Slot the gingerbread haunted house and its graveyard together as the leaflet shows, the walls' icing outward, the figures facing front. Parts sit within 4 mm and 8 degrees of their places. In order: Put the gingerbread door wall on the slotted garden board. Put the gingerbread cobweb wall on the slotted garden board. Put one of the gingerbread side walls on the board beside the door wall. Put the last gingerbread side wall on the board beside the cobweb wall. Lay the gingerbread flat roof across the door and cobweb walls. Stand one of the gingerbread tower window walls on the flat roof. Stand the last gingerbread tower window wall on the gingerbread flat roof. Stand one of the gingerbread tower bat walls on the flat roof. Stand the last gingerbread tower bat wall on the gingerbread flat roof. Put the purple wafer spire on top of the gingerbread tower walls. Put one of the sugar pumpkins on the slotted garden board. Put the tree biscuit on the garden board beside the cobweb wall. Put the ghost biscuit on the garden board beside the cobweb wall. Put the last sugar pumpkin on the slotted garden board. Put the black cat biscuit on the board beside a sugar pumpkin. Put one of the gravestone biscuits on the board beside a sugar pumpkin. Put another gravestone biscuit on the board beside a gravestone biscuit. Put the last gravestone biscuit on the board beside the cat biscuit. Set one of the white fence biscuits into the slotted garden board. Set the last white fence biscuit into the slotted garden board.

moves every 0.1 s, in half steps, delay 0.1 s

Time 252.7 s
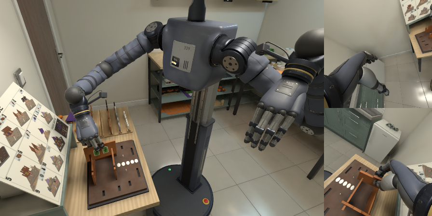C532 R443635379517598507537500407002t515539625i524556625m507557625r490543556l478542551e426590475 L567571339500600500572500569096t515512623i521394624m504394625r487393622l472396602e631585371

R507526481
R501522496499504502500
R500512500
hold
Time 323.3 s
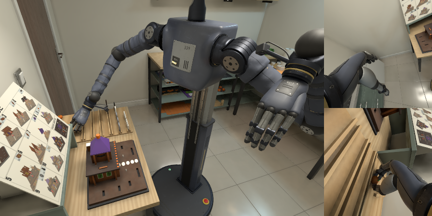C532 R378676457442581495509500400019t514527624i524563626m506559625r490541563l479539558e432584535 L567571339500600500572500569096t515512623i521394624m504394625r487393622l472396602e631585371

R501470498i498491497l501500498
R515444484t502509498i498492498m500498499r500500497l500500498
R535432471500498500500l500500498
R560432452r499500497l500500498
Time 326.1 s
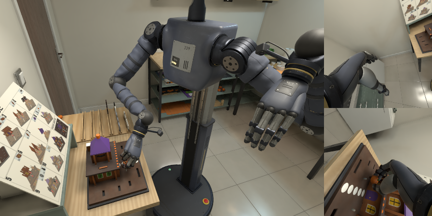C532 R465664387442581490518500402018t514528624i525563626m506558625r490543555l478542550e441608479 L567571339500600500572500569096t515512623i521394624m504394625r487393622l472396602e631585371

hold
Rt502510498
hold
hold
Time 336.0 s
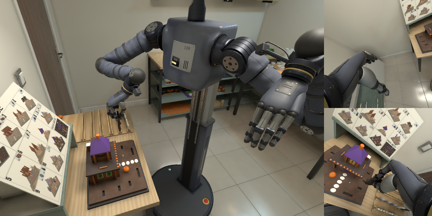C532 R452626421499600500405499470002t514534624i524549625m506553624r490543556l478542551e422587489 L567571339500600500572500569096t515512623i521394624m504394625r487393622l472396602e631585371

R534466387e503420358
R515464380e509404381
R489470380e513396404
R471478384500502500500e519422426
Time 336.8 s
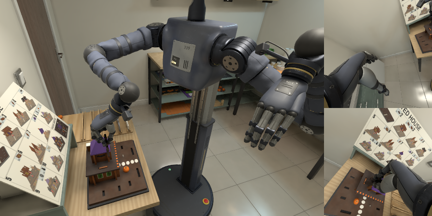C532 R450623373499600501404500472002t514534624i524549625m506553624r490543556l478542551e428561446 L567571339500600500572500569096t515512623i521394624m504394625r487393622l472396602e631585371

R477600432499500502500
R484604452
R490598474
R495580491
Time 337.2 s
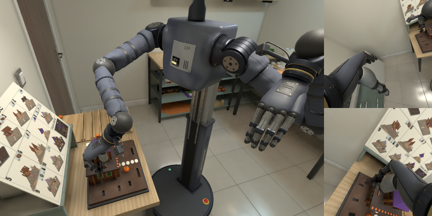C532 R446644359499600501404500472002t514534624i524549625m506553624r490543556l478542551e439572438 L567571339500600500572500569096t515512623i521394624m504394625r487393622l472396602e631585371

R499558502t506515495i499497499m500494497e518526496
R502544504e513524503
R500526503e509522505
R500512503
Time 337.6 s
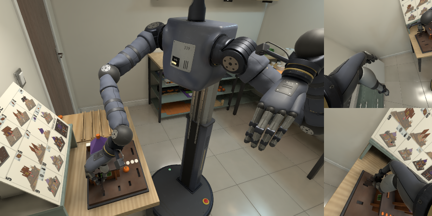C532 R446656358499600500404499472002t516534624i524551626m507552624r490543556l478542551e444580437 L567571339500600500572500569096t515512623i521394624m504394625r487393622l472396602e631585371

hold
Rt502514495i498494497
hold
hold
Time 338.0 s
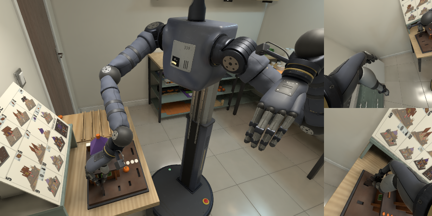C532 R445656358499600500404499472002t516534624i524550626m507552624r490543556l478542551e444580437 L567571339500600500572500569096t515512623i521394624m504394625r487393622l472396602e631585371

hold
R500506500497498500500i499496498
R499510502496498499500
R500512503496498499500
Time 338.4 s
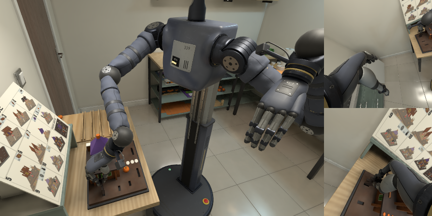C532 R446657358499600499404499471002t515534624i524550625m507552624r490543556l478542551e444581437 L567571339500600500572500569096t515512623i521394624m504394625r487393622l472396602e631585371

R499510502497498500500
R499512502
R500512500
R500510500
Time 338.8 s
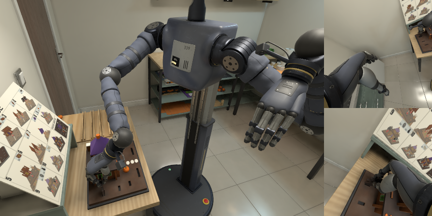C532 R445660358499600497405498470002t515534624i524550625m507552624r490543556l478542551e444582438 L567571339500600500572500569096t515512623i521394624m504394625r487393622l472396602e631585371

R500510500
R500512500
R500510500
hold
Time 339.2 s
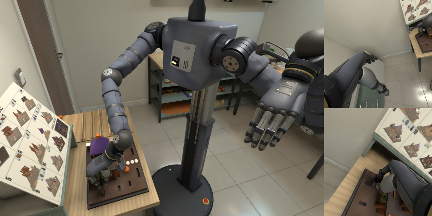C532 R445662358499600497404498470002t515534624i524550625m507552624r490543556l478542551e445584438 L567571339500600500572500569096t515512623i521394624m504394625r487393622l472396602e631585371

hold
R502504501t502510497i499498499m499497498
Rt500502500i500499500m500499500e502510504
Rt500499500i500501500m500501500
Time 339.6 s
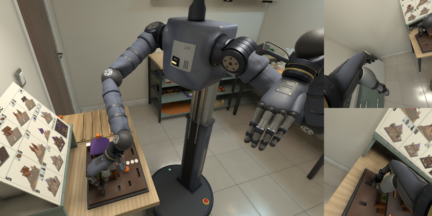C532 R446662358499600497405498470003t515533624i524550626m506552624r490543556l478542551e446584438 L567571339500600500572500569096t515512623i521394624m504394625r487393622l472396602e631585371

R499502502t500498500i500503501m500503500e502512507
R499496502t501497500i500504501m500504500
R499490502t501496500i500508501m500506501r500500501l500500501
R500476500t500493500i500515500m500509501r500498503l500498504
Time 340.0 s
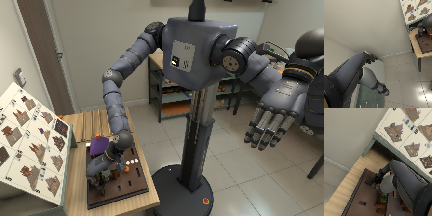C532 R446662358499600497405498470009t515530625i524552626m506556624r490543556l478542551e446586439 L567571339500600500572500569096t515512623i521394624m504394625r487393622l472396602e631585371

R500458503t500497500m500508501r500497504l500499503
R504428511t500501500i500509499r500498507l501498505
R510404526i500503499l500500503e454458517
R521402554m500501500r500500504l500500503e446458531
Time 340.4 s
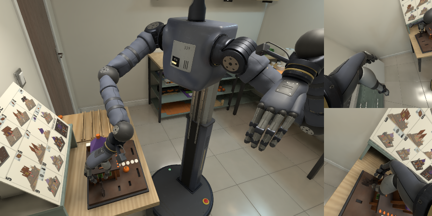C532 R446650360499600497405498470023t515527625i524565626m506564625r490540562l478540556e441582441 L567571339500600500572500569096t515512623i521394624m504394625r487393622l472396602e631585371

R532408583r500500502l500500502e441458543
R538416601r500500502e446460544
R544428607503498500500e456470544
R547464615l501500501e469496547
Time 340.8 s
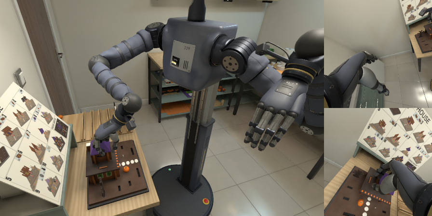C532 R455629381499600497405498470022t515528625i523565626m506565625r490540566l478540558e427572451 L567571339500600500572500569096t515512623i521394624m504394625r487393622l472396602e631585371

R544500623e477518553
R529524629l501499501e475524564
R507530632504498498500e470518581
R480530631e464504601
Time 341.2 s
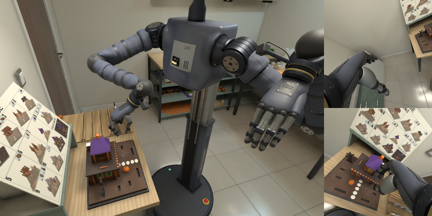C532 R461630404499600497405498469022t515528625i523565626m506565625r490540566l479539559e423575461 L567571339500600500572500569096t515512623i521394624m504394625r487393622l472396602e631585371

R461530629e464494621
R453530626e469484635
R453530626503498500500e480476644
R453528626e496474659
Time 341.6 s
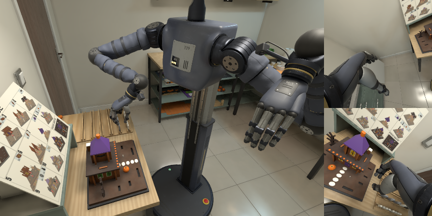C532 R451638436499600498405499468022t515528625i523565626m506565625r490540566l479539560e415572494 L567571339500600500572500569096t515512623i521394624m504394625r487393622l472396602e631585371

R453528626
R453528626
R452528624501498498500
R455528624
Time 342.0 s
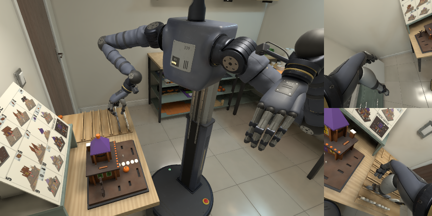C532 R442643459500600499406499467022t515528625i523565626m506565625r490540566l479539560e418566522 L567571339500600500572500569096t515512623i521394624m504394625r487393622l472396602e631585371

R452528624
R452528624502500501500
R453528623502498501500
R456528615
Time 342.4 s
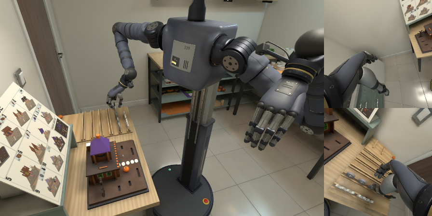C532 R432649486500600500406500466022t515528625i523565626m506565625r490540566l479539560e433551551 L567571339500600500572500569096t515512623i521394624m504394625r487393622l472396602e631585371

R462530602
R474534566
R487534530
R494522508
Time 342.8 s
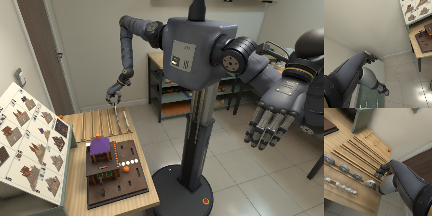C532 R425656505500600500406500465022t515528625i523565626m506565625r490540566l479539560e443543560 L567571339500600500572500569096t515512623i521394624m504394625r487393622l472396602e631585371

hold
hold
hold
hold
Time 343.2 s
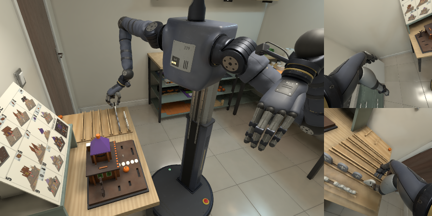C532 R424658505500600500406500466022t515528625i523565626m506565625r490540566l479539560e441544559 L567571339500600500572500569096t515512623i521394624m504394625r487393622l472396602e631585371

R500500500
R500506500t500506500i500495500m500496500
R501518498
R500528500501500498500t500506500i500494500m500496500
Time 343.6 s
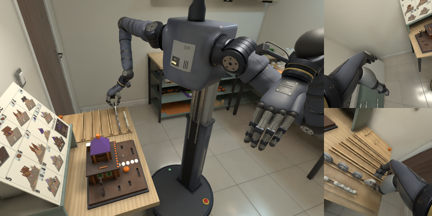C532 R425659505500600500406500466017t515531625i524563626m506563625r490540566l479539560e441544558 L567571339500600500572500569096t515512623i521394624m504394625r487393622l472396602e631585371

R502532501t500505500i500494500m500496500
R502528501t500505500i500494500m500496501
R500520500t500505500i500494500m500495501
R500510500t500502500i500497500m500495500
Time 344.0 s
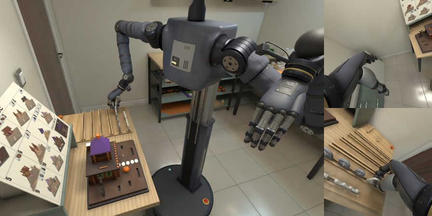C532 R425665505500600501406501465006t515537625i524556626m506558626r490540566l479539560e437549554 L567571339500600500572500569096t515512623i521394624m504394625r487393622l472396602e631585371

Rt500500499i500499499m500493499
R500502500t500507497i499495498m500498498r500500499
Rt501514496i499494498m500498498r500500497l500500498
R500500500t501518494i498492497m499496497
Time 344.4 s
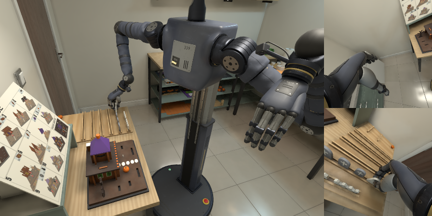C532 R425666505500600501406500466004t515536625i524554626m507555625r490540566l479539559e436550553 L567571339500600500572500569096t515512623i521394624m504394625r487393622l472396602e631585371

Rt502516495r500500497l501500497
Rt502514495m499493497r500500497
R500492500r500500497l501501497
R500476500r500500497
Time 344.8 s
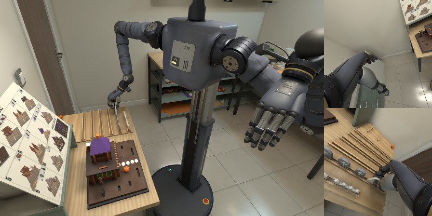C532 R425666505500600501406501466002t515538624i524555626m506556625r490540562l479539556e436550553 L567571339500600500572500569096t515512623i521394624m504394625r487393622l472396602e631585371

R499452494
R501430486m500494497r500501497l500500498
R501422460
R500428424499502502500
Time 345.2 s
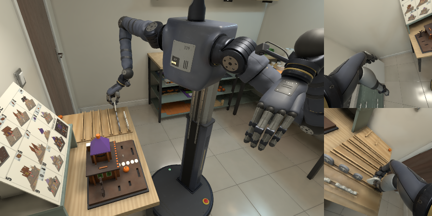C532 R425652501500600501406500466002t515538624i524554626m506555625r490541558l479540553e443542560 L567571339500600500572500569096t515512623i521394624m504394625r487393622l472396602e631585371

R500454396r499501498l500501499
R496488381500502500500
R495510375501504498500
R495518375r500502499l500501499
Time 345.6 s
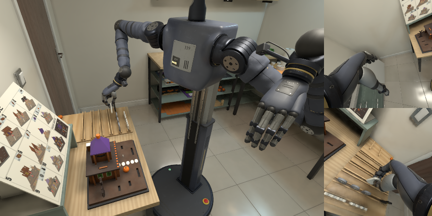C532 R425647480500600500406500467002t515538624i524554626m506555625r490541557l478541552e436548554 L567571339500600500572500569096t515512623i521394624m504394625r487393622l472396602e631585371

R498518375500504500500
R501516377
R500516376499502502500
R498516375499504502500
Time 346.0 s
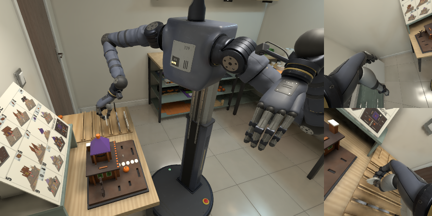C532 R424651453500600501405501470002t515538624i524554626m506555625r490543556l478542551e421564530 L567571339500600500572500569096t515512623i521394624m504394625r487393622l472396602e631585371

R499516378
R500516386500502500500
R501516404500502500500
R501516427e502520426
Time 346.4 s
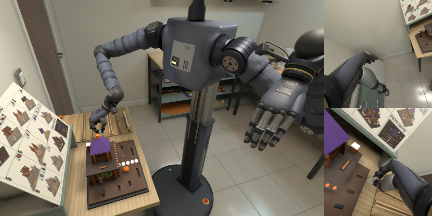C532 R424655427500600501404501472002t515538624i524554626m506555625r490543556l478542551e416575505 L567571339500600500572500569096t515512623i521394624m504394625r487393622l472396602e631585371

R500520454499502502500
R499522479
R499518494
R500510500
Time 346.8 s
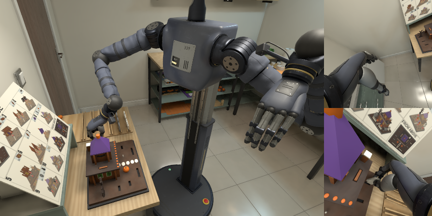C532 R424659418500600501404500473002t515538624i524554626m506555625r490543556l478542551e417579493 L567571339500600500572500569096t515512623i521394624m504394625r487393622l472396602e631585371

hold
R500500500
hold
R500502500500498500500
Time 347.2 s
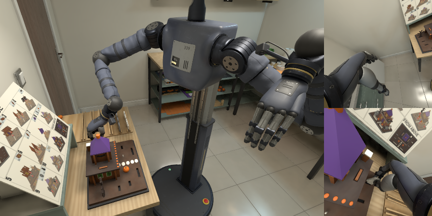C532 R424660418500600500404500473002t515538624i524554626m506555625r490543556l478542551e418580493 L567571339500600500572500569096t515512623i521394624m504394625r487393622l472396602e631585371

R499506502500496500500
R499510502500494500500
R497512500500494497500
R498512499
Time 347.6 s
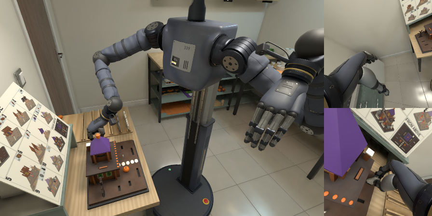C532 R424662418500600500405501469002t515538624i524554626m506555625r490543556l478542551e418580494 L567571339500600500572500569096t515512623i521394624m504394625r487393622l472396602e631585371

R500510500500498500500
R502510501
R500512500
R500512500
